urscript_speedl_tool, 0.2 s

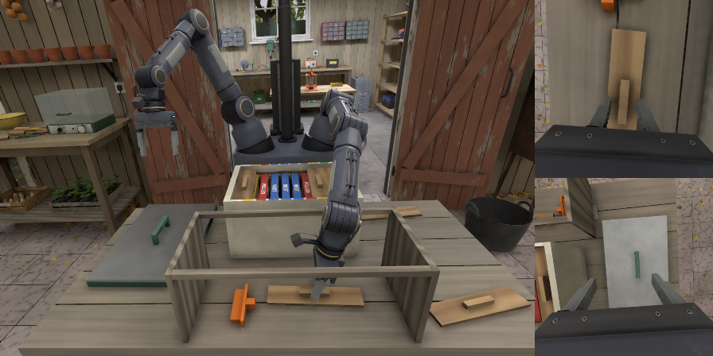R -355 297 858, -1 97 -26, -100 0 4, 92. L 97 600 574, -24 97 2, 8 0 100, 40. Base. Camera 639, -2 43 90, 100 5 0

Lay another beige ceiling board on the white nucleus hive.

speedl(in_tool([0.000, 0.000, 0.000, 0.00, 0.00, 0.00]), a=5) # right
rq_move(42) # right
speedl(in_tool([-0.010, -0.001, 0.048, 0.00, 0.00, 0.00]), a=5) # left
rq_move(189) # left
set_base([0.000, 0.000, 0.00])
